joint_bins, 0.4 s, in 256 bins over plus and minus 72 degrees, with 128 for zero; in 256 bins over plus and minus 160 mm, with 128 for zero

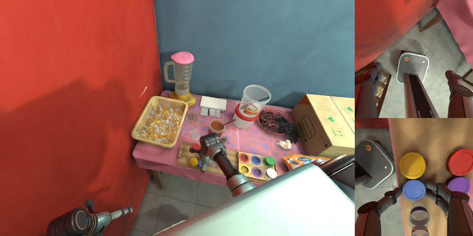R joints -4 7 85 7 -81 34, 389 -286 25, 0 0 -100, 82 -57 0, 50, tips 0 -33 146, 12 34 147, -12 34 147. L joints -29 -5 124 7 -92 98, 272 179 130, 6 -19 -98, 17 -97 19, 126, tips 0 75 145, 12 -74 147, -12 -74 147. Torso joints 858. Base. Camera 121 -28 863, 57 -23 -79, -37 -93 0

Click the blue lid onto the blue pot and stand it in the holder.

128 128 128 128 128 128 60 128 128 127 128 128 128 128 124 128 128 128 128 128 128 128 255 128 128 128 128 128 128 128 128 128 128 128 128 128
